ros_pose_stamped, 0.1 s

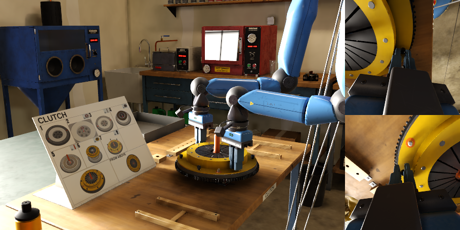R 453 -190 902, -1 -1 -100, -56 83 0, 11. L 347 47 903, 0 0 -100, -56 83 0, 11. Base. Camera 516 1194 1343, 3 -97 -23, -100 -3 -1
right_pose: {position: {x: 0.4526, y: -0.1896, z: 0.9018}, orientation: {x: 0.292, y: -0.956, z: 0.002, w: 0.005}}
right_gripper: {position: 0.0106}
left_pose: {position: {x: 0.3473, y: 0.0466, z: 0.9029}, orientation: {x: -0.295, y: 0.955, z: 0.001, w: 0.002}}
left_gripper: {position: 0.0105}
base: {forward: 0.0000, left: 0.0000, turn_left: 0.000}

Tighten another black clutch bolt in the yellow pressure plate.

right_pose: {position: {x: 0.4549, y: -0.1880, z: 0.9015}, orientation: {x: 0.263, y: -0.965, z: 0.000, w: 0.000}}
right_gripper: {position: 0.0256}
left_pose: {position: {x: 0.3464, y: 0.0466, z: 0.9026}, orientation: {x: -0.262, y: 0.965, z: 0.001, w: 0.002}}
left_gripper: {position: 0.0255}
base: {forward: 0.0002, left: 0.0000, turn_left: 0.000}
